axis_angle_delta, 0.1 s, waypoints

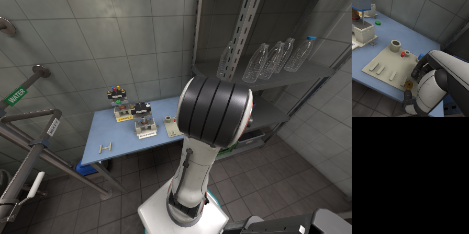R 350 -311 818, 8 19 -98, 92 -39 0, 27, tips 23 33 156, 23 100 157, 8 62 106, -14 57 94, -30 55 84. Base. Camera 2 103 1461, 54 -46 -70, -65 -76 0

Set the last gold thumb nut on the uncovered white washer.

position: 0.1 0.0 -1.3; rotation: -0.37 -0.62 -0.69 0.1; gripper: 2.2; thumb: 0.0 0.4 -0.1; index: 0.1 -0.3 -0.1; middle: 0.0 0.0 0.0; ring: 0.0 0.1 -0.1; little: 0.0 0.0 0.0
base: 0.0 0.0 0.0
